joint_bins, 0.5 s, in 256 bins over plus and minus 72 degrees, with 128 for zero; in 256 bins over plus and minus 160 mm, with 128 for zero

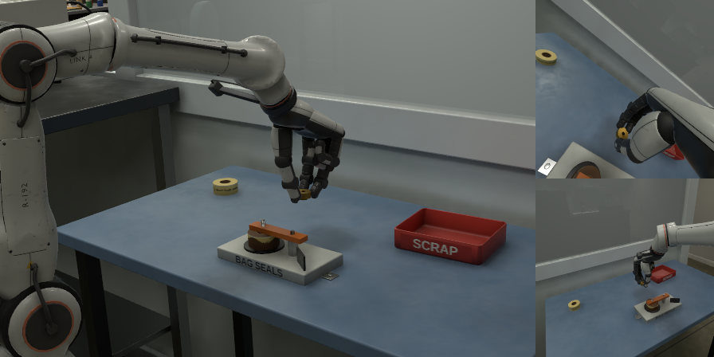R joints 6 -3 106 -4 48 -26, 617 -15 107, -2 0 -100, 100 6 -2, 19, tips 20 47 176, 34 85 177, 9 88 178, -14 61 79, -31 59 72. Torso joints 285. Base. Camera -379 -959 569, 66 69 -30, 71 -70 -5

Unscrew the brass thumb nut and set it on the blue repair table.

128 141 133 138 107 129 7 129 127 129 128 128 128 128 128 128 128 128 128 128 128 128 128 128 128 128
